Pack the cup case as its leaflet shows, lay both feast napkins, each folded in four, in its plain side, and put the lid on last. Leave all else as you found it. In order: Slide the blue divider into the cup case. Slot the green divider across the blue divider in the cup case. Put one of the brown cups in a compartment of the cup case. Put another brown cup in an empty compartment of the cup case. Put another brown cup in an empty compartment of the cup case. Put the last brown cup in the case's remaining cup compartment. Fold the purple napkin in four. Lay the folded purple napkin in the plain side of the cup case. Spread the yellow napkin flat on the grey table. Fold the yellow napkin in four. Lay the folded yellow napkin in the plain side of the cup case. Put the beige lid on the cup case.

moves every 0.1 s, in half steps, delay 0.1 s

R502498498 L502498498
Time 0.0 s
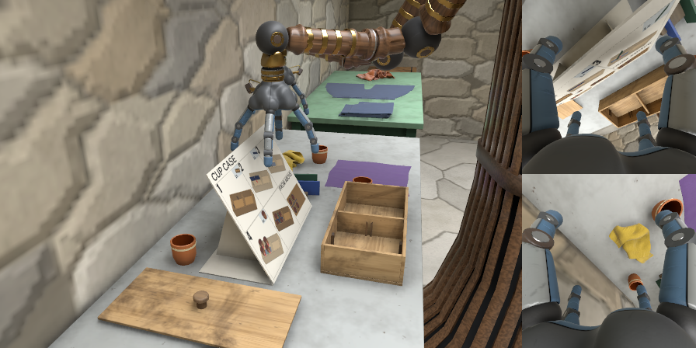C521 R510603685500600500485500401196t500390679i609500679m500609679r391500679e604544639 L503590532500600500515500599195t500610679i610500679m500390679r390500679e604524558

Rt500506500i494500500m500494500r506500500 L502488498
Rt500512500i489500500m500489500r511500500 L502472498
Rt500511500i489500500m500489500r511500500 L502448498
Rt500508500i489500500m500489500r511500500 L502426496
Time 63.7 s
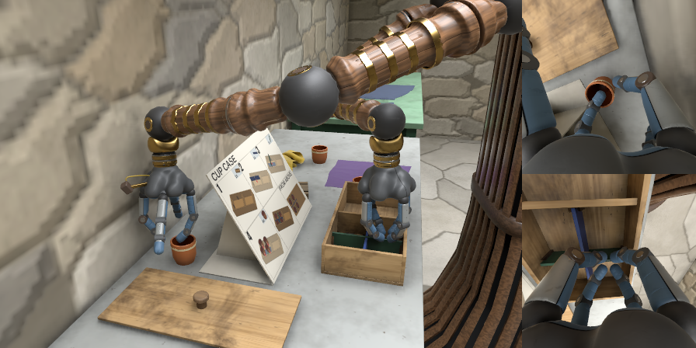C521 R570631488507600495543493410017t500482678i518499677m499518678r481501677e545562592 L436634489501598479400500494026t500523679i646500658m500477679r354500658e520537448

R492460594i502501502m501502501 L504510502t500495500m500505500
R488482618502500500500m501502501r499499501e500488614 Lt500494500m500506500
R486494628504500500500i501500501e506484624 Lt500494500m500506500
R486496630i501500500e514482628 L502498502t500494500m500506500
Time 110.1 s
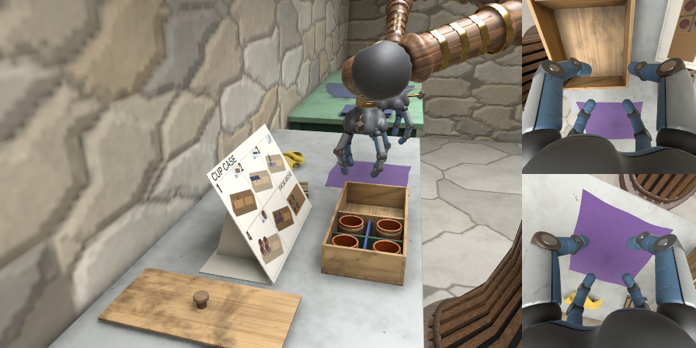C521 R604614628502600505430504429094t500442679i555500679m500555679r445500679e642490705 L569614557498600495410496457094t500559679i555500679m500445679r445500679e553530460

R501512613502534502500t500504499i497500499m500497499r503500499 L544512615500496502500t500493499i493500499m500507499r507500499
R501522599504530501500t500502501i506500501m500506501r494500501 L538520601t500498500i505500501m500495501r495500501
R501538569504520501500 L529536570t500499500e506526580
R500550538502512502500 L516550540502498500500e509524547
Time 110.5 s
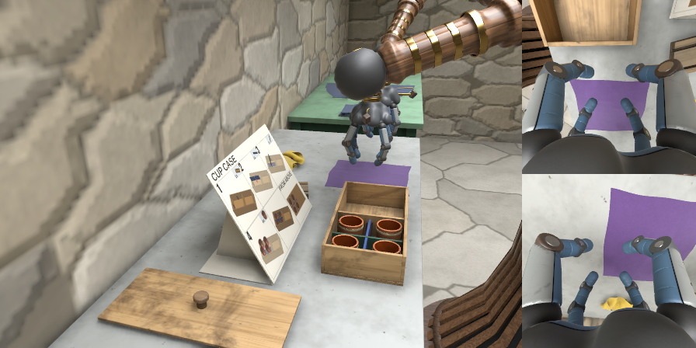C521 R604618653502600506414505450081t500447678i548500678m500548678r452500678e660488712 L579618583498600492411495455083t500554678i549500678m500451678r451500678e550536489

R500560514 L506562515
R500562500502502500500e484550499 L500566502
R501566496e481552495 L501566496e508522499
R502564498e485554496 L501564496e512530502
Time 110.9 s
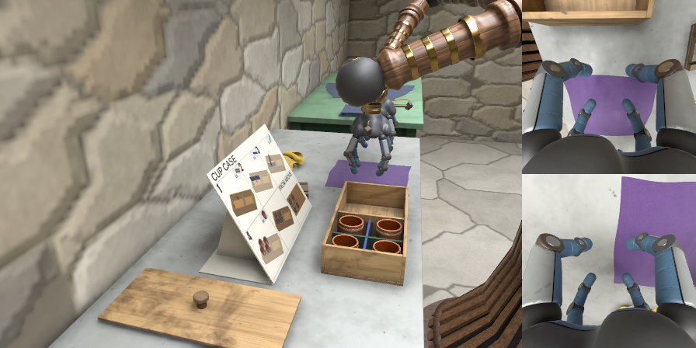C521 R604631659503600506411505455088t500446679i554500679m500554679r446500679e661498713 L581630589499600492411495454087t500554679i553500679m500447679r447500679e553542496

R502554498e491546497 L500554498
R502538498e493534497 L502540498
R502518498e496516499 L499520496
hold
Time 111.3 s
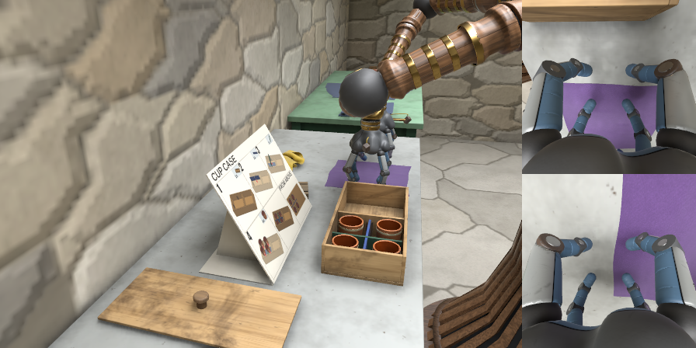C521 R604643659503600507411505455088t500446679i554500679m500554679r446500679e659508712 L581643589498600493411495454087t500554679i553500679m500446679r447500679e555548496

R501498496
hold
hold
hold
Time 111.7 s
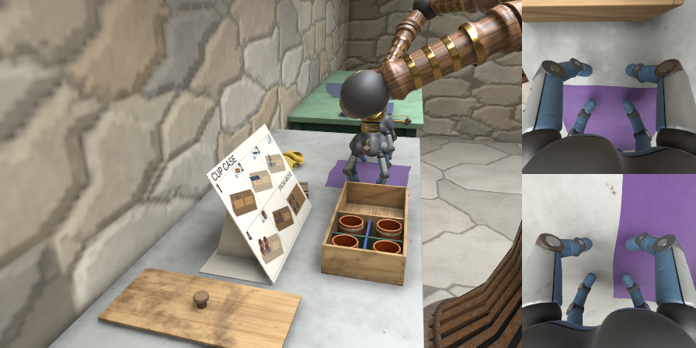C521 R604644659503600507411505455088t500446679i554500679m500554679r446500679e659508712 L581644588498600493411495454087t500554679i553500679m500446679r447500679e555548496

R501498496
hold
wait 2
R500502498 L501502496
R502508498 L501510494
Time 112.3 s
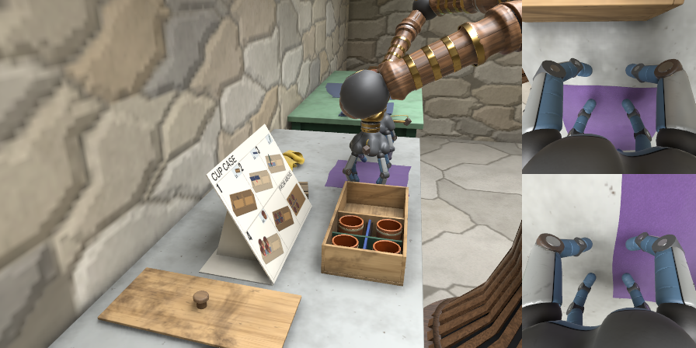C521 R604644659503600507411505455088t500446679i554500679m500554679r446500679e659508712 L581644588498600493411495454087t500554679i553500679m500446679r447500679e555548496

R502510498 L499514494
R502510498 L499512496
R500508498 L501510496
R500506498 L502508498
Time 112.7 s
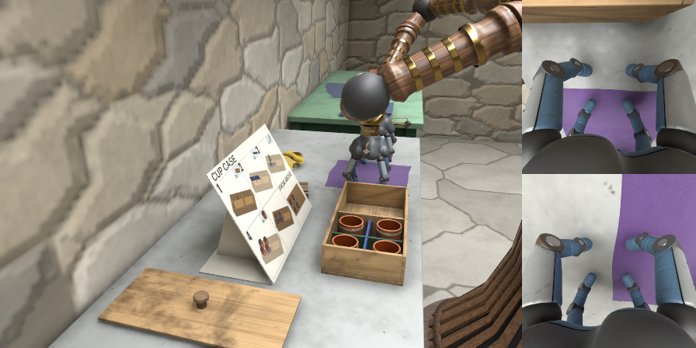C521 R604646658503600507411505455088t500446679i554500679m500553678r446500679e658510712 L580646588498600493411495454087t500554679i553500679m500447679r447500678e556549495

Rt500506499i495500500m500496500r505500500 Lt500496500i496500500m500504500r504500500
R501504496 L500504500
R499504494t500506500r505500500 L500504502t500496500i496500500
R499502494t500504500i496501500m501496500r505500500 L502504502t500496500i496500500m500504500r503499500
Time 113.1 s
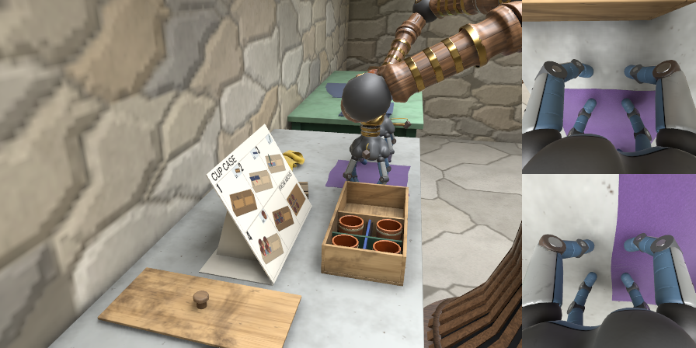C521 R603646658502600506411505455080t500451678i550499678m499551678r450500679e659511712 L581647588498600494411496454082t500550679i550500679m501449678r449501678e556550495

R501502494t500504501i496501501m501497501r505500500 L502504502t500496500i496500500m499504501r503499501
R501502492t500505500m501497501r505500500 L503504504t500496500i496500500r503499501
R501502492t500505500i496501501m501497501r505500500 L503504504t500496500i496500500m498504501r503499501
R501504492t500506500i496501500m502496500r505500500 L502504502t500496500i496500500m498504500r503498500
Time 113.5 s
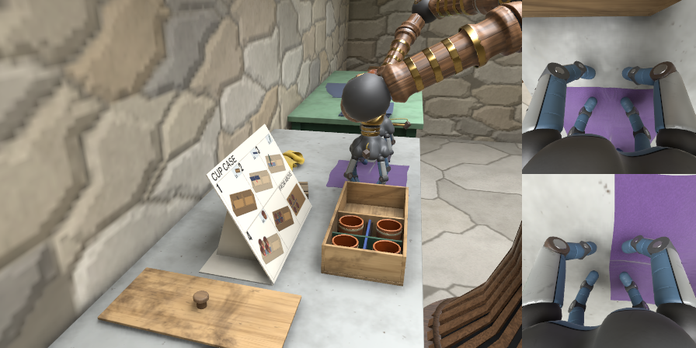C521 R603646657502600506411505455070t500457679i545499679m498546678r456500679e658511712 L581647589499600494411496454072t500545679i546500679m502453678r454502678e556550496

R501504492t500505500i496501500m502496500r505500500 L502504502t500496500i496500500m498504500r503498500
Rt500505500i496501500m502496500r505500500 L503504504t500496500i496500500m498504500r503498500
R501502494t500505500i496501501m501497501r505500500 L503504504t500496500i496500500m498504501r503499501
R501502492t500505500i497501501m501497501r505500500 L503504504t500496500i496500500m498503501r502499501
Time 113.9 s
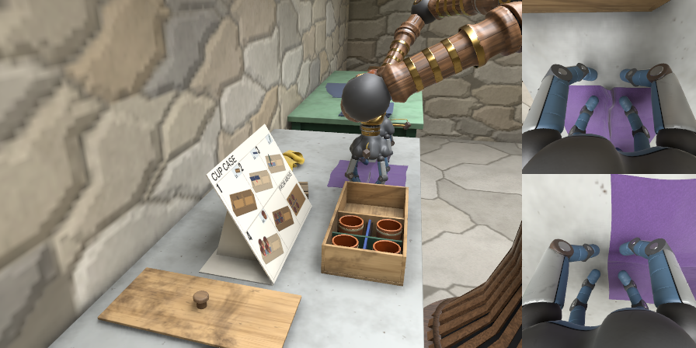C521 R603646656502600506411505455060t500463679i540499678m499542678r461500679e657512711 L581647590499600494411496454063t500541679i542500679m502458678r457501678e556550497

R499502492t500505500i496501501m501497501r505500500 L502504502t500496500i496500500m498503501r502499501
R499504492t500505500i496501501m501496501r505500500 L502504502t500496500i496500500m498504501r503499501
R501504492t500505500i496501501m501496501r505500500 L503504504t500496500i496500500m498504501
R501504492t500505500i496501501m502496501r505500500 L503504504t500496500i496500500m498504500r503498500
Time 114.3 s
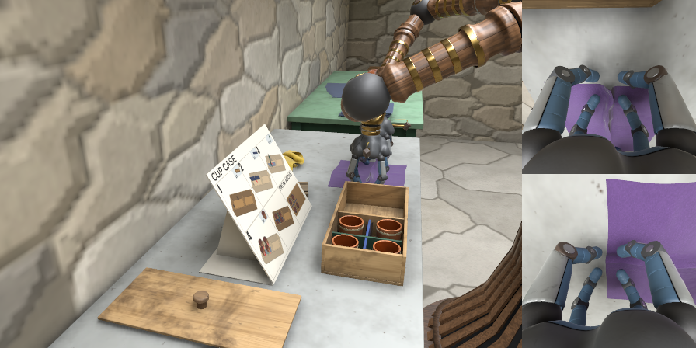C521 R602646655502600506411505455046t500470679i533499678m498536678r467500679e656512711 L582647592499600494411496454052t500535679i537500679m502463678r462502678e556550498

R501504494t500505500i496501501m502496501r505500500 L502506502t500496500i496500500m498504500r503498500
R501502494t500505500i496501501m502496501r505500500 L502504502t500496501i496500501m498504501r503499501
R501504494t500505500i496501501m502496501r505500500 L503504504t500496500i496500500m498503501r502499501
R501504494t500505500i495501500m501495500r506500500 L503504504t500495500i495500500m498503501r503499501
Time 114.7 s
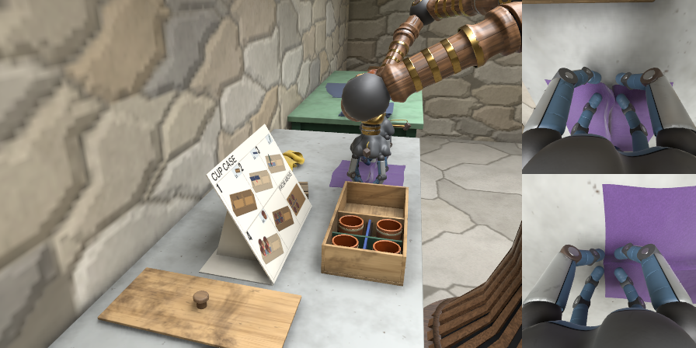C521 R602646653502600506411505455034t500476679i527499679m499530679r473500679e656513711 L582647593498600494411496454041t500530679i532500679m502469678r467501678e557551500

R501502494t500506500i496501501m501496501r506500500 L502504502t500495500i494500500m498504501r503498501
R499504492t500506500i496501501m501496501r506500500 L503504504t500495500i495500500r503498501
R499504492t500506499i496501500m501496500r506500499 L503506504t500495500i494500500m498504501r503499501
R501504494t500506499i496501500m502496500r506500499 L505506503t500495500i494500500m498504501r503499501
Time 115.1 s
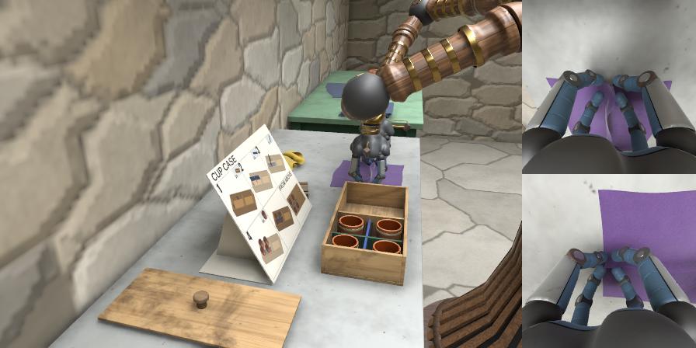C521 R601647652502600507411505455020t500483679i519499678m498523678r480500679e655514710 L582647594498600493411496454029t500524679i526500679m502475678r472501678e557551501

R501502494t500505500i496501501m502496501r506500500 L505504503t500495500i494500500m498504501r503499501
R501502494t500504500r505500500 L503504504t500495500i494500500m498504501r503498501
R499504494t500504500i496500501m501496501r505500500 L502504502t500495500i494500500m498504501r503498501
Rt500505499i496500500m501496500r506500499 Lt500495500i494500500m498504501r503498501
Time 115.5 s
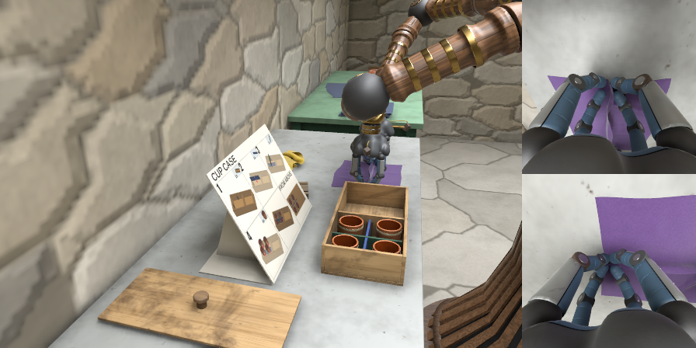C521 R601647651502600507411505455010t500488679i514499679m499518679r485500680e654514710 L583647595498600493411495454017t500518679i520500679m502481678r478501678e557551502

Rt500506499i495501500m501496500r502500499 Lt500495500i494500500m498504501r503499501
R502504498t500507499i495501500m501495500 Lt500494499i493500499m498505500r504499500
Rt500504499i494501500m501494500 Lt500494499i493500499m499505500r504499500
Rt500503498i498501499m501498499r504498498 Lt500494499i497500499m499505500r505500500
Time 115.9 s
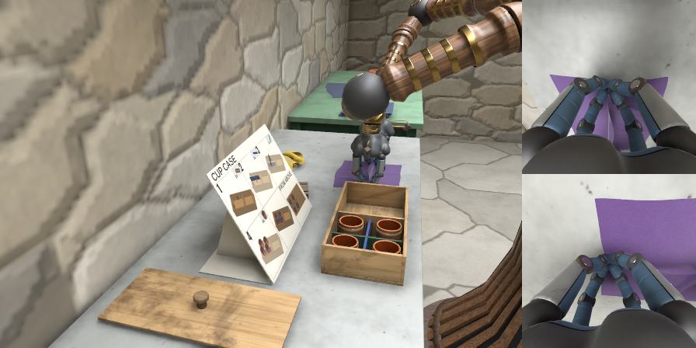C521 R601646651502600507411505455005t500491681i511499680m499515680r485502680e654514710 L583647595498600493411495454007t500513680i514500680m501486679r482500679e557551503

R502504498t500514492i484501490m501484491r518499491 Lt500493499m500506500r505500500
Rt500524486i471501480m501472481r530499481 Lt500498498i498501498m499506499r506500499
Rt500530480i462500471m501463472r539499472 L501504496t500499498m499507501r506499499
Lm499502499r507499499
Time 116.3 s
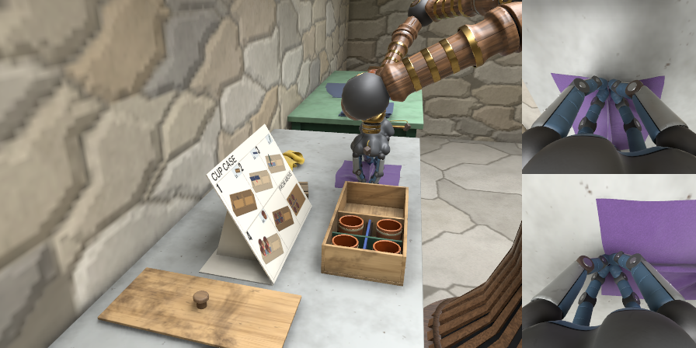C521 R601646651502600507411505455002t500492680i510501679m498514679r488503679e654514710 L583646595498600493411496454003t500512680i515499680m501490680r484501680e557551503

Rr536496473 L499506496r508498499
Lr507498498
Lt500489494i484500491m498519491r516498490
Rr535496473 Lt500480487i471500481m498533480r528499480
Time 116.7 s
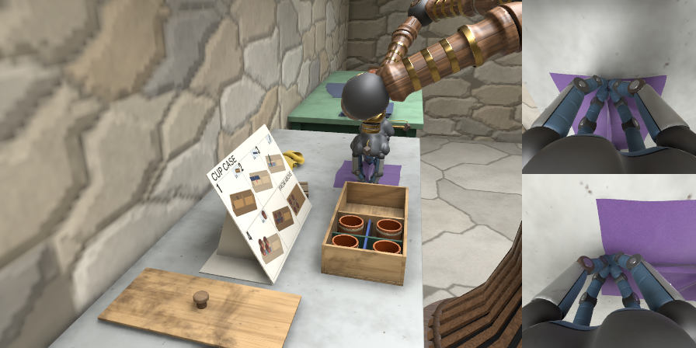C521 R601646651502600507411505455002t500493680i510501679m498514679r489504679e654514710 L583646596498600494411495454004t500512680i515500680m503489681r487501681e557551503

Lt500473482i462500472m498543470r537498471
Lt500474482
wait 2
R502500500 L499504494
R502492500 L499496494498500502500m498540469
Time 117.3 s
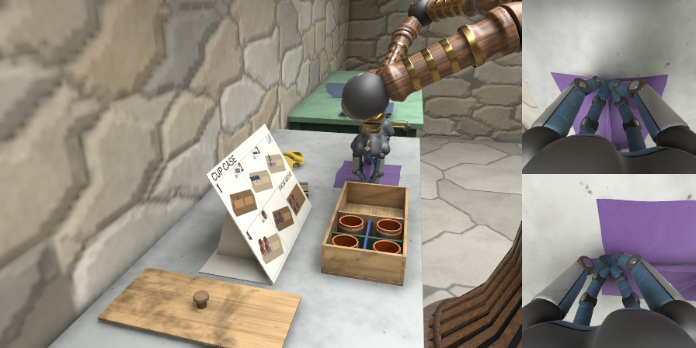C521 R601646651502600507411505455002t500493680i510501679m498514679r489504679e654514710 L583646596498600494411496454000t500511679i513499679m502492681r488504680e557551503

R502480502 L499484492i464501473
R503464504 L501464492
R505454503 L499454492
R505460503 L499460492
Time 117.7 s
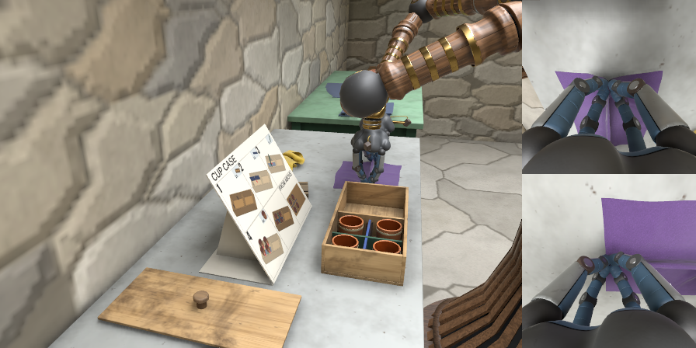C521 R601642652502600507411505455002t500493680i510501679m498514679r489504679e655511711 L583643595498600493411495454000t500511679i513499679m502492681r488504680e556549502

R502474502 L501474494
R500488500500500500500 L501488496
L500496498
R502500500
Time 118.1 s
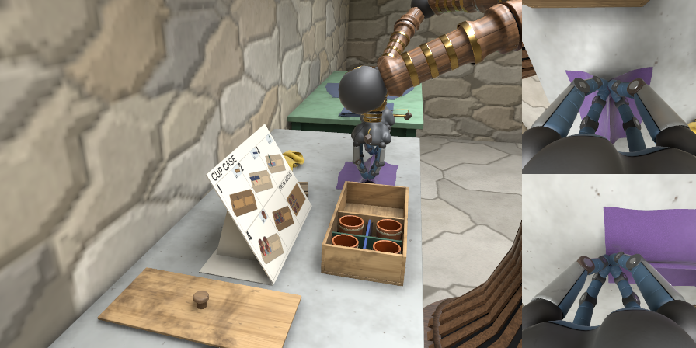C521 R601636652502600507411505455002t500493680i510501679m498514679r489504679e657506711 L582637594497600493411495454000t500510679i513499679m502492681r488504680e555547501

hold
hold
hold
hold
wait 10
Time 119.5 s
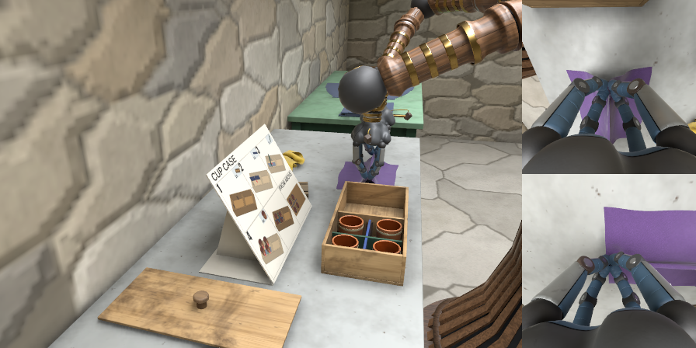C521 R602636652502600507411505455002t500493680i510501679m498514679r489504679e657506712 L582637594498600493411495454000t500510679i513499679m502491681r488504680e555547501

hold
hold
R506482497498500502500e504486501 L507484495502500500500
R514464496e513468506 L515464492504500497500
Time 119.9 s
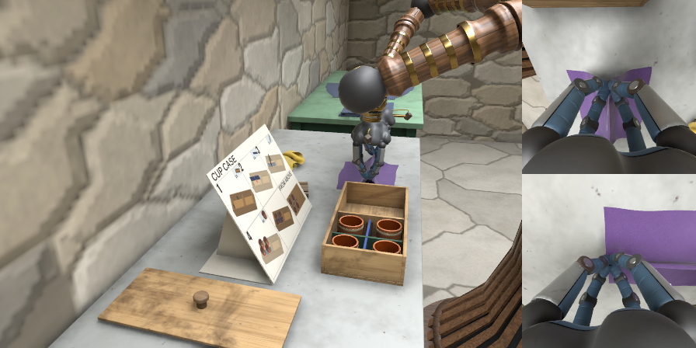C521 R602636652502600506411505455002t500493680i510501679m498514679r489504679e657506712 L582636594498600493411495454000t500510679i513499679m502491681r488504680e555547501

R533438489494500501500 L530436485505500495500
R552420482491500497500 L549420478507500493500e488478474
R577424474490500489500 L576426470504500487500e492490477
R598442464489500483500 L597446463499498480500e501508484
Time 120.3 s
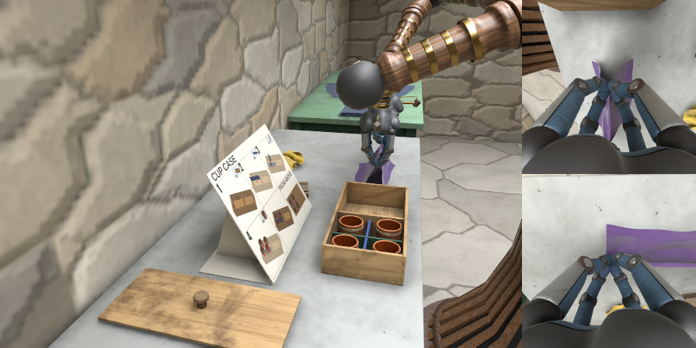C521 R608625650502600502411503455002t500493680i510501679m498514679r489504679e664497714 L589624592501600497411499454000t500510679i513498679m502491681r488504680e553543496

R609464461489500479500 L611466458494498477500e511524492
R615484460490498475500 L617484457492500475500e516536498
R615498458492498473500 L617500457492500473500e522544499
R609514459492498473500 L611516458490500475500e524550496
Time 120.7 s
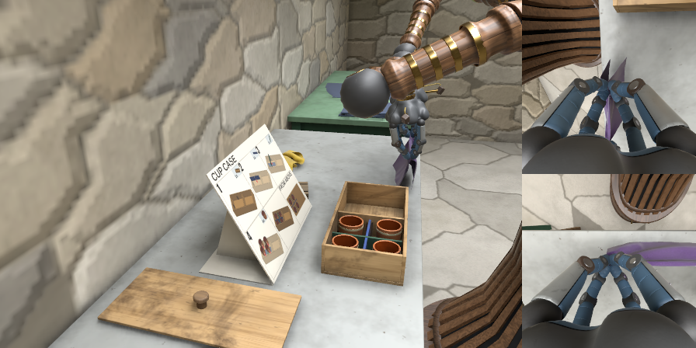C521 R634616641517598494413513453002t500493680i510501679m498514679r489504679e673490715 L616616582518598495413514453000t500510679i513498679m502491681r488504680e555547494

R580554469495500481500 L580558469493500481500e529554491
R540594484498500490500 L540596484e528552487
R488600502500500500500 L484600502500498500500e519532489
R442580517503500508500 L440582515504500510500
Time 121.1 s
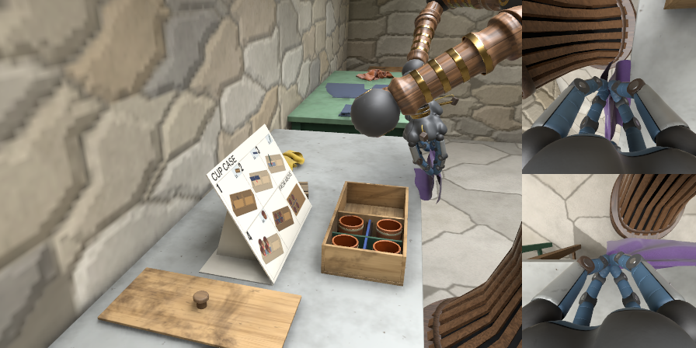C521 R647631636528596491414521452002t500493680i510501679m498514679r489504679e672501716 L630630577529595491415521452000t500510678i513498679m502491681r488504680e560558492

R407544527506500515500 L405550527504500516500
R391516531507500519500e469504493 L388520532507500519500
R390500533507500519500e471492494 L388502532507500519500
R393494531507500519500e473494494 L393496531507500519500
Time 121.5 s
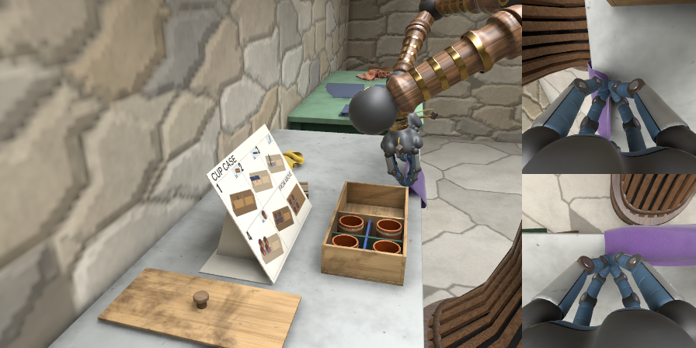C521 R626640643518598495413513453002t500493680i510501679m498514679r489503678e666509714 L608639584518598494413513453000t500510678i513498679m502491681r488504680e559557492

R397492530505500521500e477494494 L395494530507500521500
R402490532505500521500 L397494530507500521500
R411492528507500517500 L407496527505500517500
R424494522504500514500 L423498522504500514500
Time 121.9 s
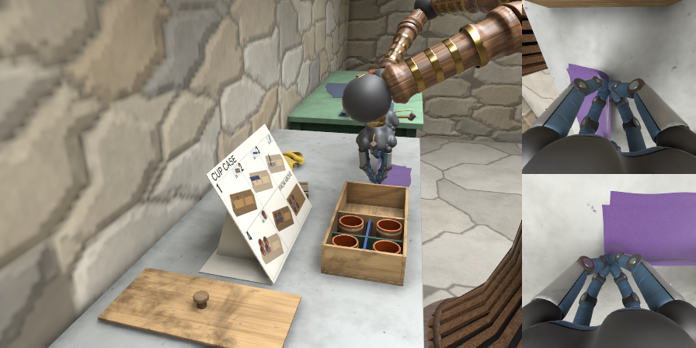C521 R604639650504600499412503454002t500493680i510501679m498514679r490503678e660508713 L586638591505600498412504453000t500510678i513498679m502491682r488504680e556550493

R444496515 L440498515
R461496510 L457500511e493486507
R481496505 L478500503e495490507
R496498501502500502500
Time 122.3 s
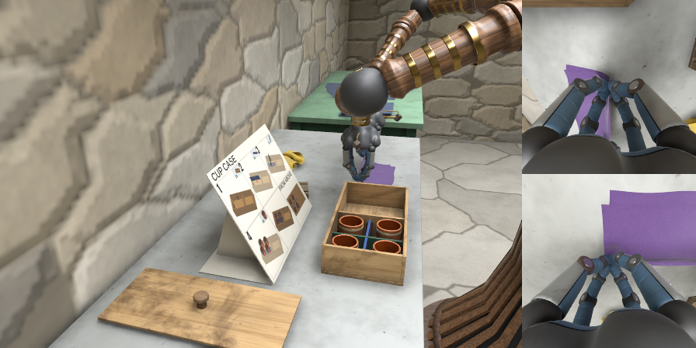C521 R592639654500600500412500453002t500493680i510501679m498514679r490503678e656509711 L574639595501600499412501453000t500510678i513498679m502491682r488504680e554547495

L500498498
hold
hold
hold
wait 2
